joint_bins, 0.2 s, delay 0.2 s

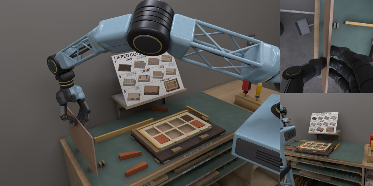R joints -48 65 -45 64 40 68 109, 823 367 1093, -1 -7 -100, -23 -97 7, 0, tips 0 -10 174, 30 13 178, 0 13 178, -30 13 178. Torso joints 700. Base. Camera -24 807 1610, 64 -65 -40, -72 -69 -5

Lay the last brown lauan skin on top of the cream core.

128 118 130 148 121 117 99 0 128 128 128 128 128 128 128 128 128 128 128 128 128 128 128 128
